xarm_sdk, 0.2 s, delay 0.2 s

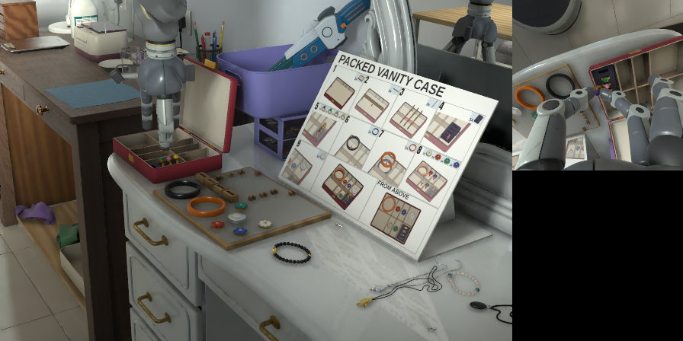R 523 305 99, 1 3 -100, 23 97 4, 7, tips 0 -17 175, 30 95 176, 0 13 178, -30 95 176. Camera 101 -1038 613, 39 83 -39, 91 -42 2
arm.set_servo_cartesian([523.4, 305.0, 99.0, 177.9, 0.0, 166.5])
arm.set_gripper_position(39)
arm.move_thumb(0.0, -16.8, 175.3)
arm.move_index(30.3, 95.4, 176.2)
arm.move_middle(0.0, 13.4, 177.5)
arm.move_ring(-30.3, 94.8, 176.5)

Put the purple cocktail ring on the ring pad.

arm.set_servo_cartesian([504.0, 325.4, 70.3, 177.9, -0.1, 165.6])
arm.set_gripper_position(0)
arm.move_thumb(0.0, -10.3, 173.4)
arm.move_index(30.3, 95.3, 176.3)
arm.move_middle(0.0, 2.5, 173.4)
arm.move_ring(-30.3, 94.8, 175.7)
